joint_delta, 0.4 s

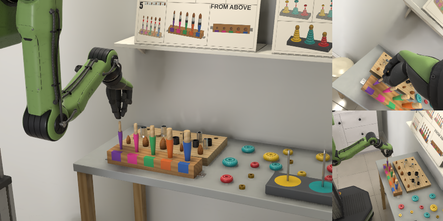R joints -6 -3 121 -78 -5, 436 -135 163, 0 0 -100, 100 7 0, 6, tips 15 36 124, 24 58 125, 6 56 125, -10 43 56. Torso joints 861. Base. Camera -969 -985 707, 85 42 -31, 43 -90 -3

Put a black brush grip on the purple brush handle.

R496502500507503494t502513496i499492497m500494498r500500500 B500500500
